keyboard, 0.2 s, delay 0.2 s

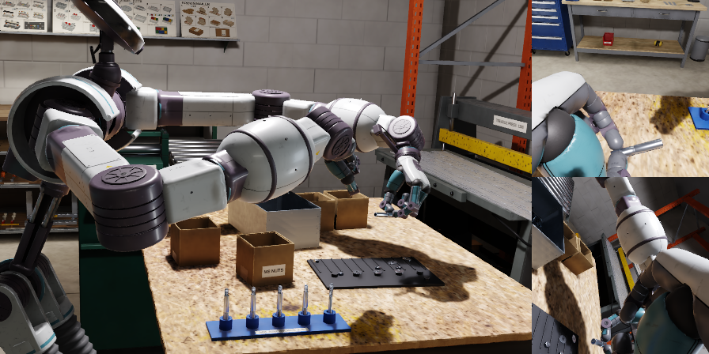R 216 351 1557, 50 80 34, -1 -38 92, 6, tips 24 40 133, 27 77 135, 9 54 92. L 326 451 1654, -45 84 -29, -54 0 84, 0, tips 24 -45 133, 27 -70 136, 9 -55 83. Base. Camera 615, 1 21 98, 100 -4 0

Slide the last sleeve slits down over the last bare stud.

R> d2 r2 w4 L> a25 r11 s12 k5 q3 j7
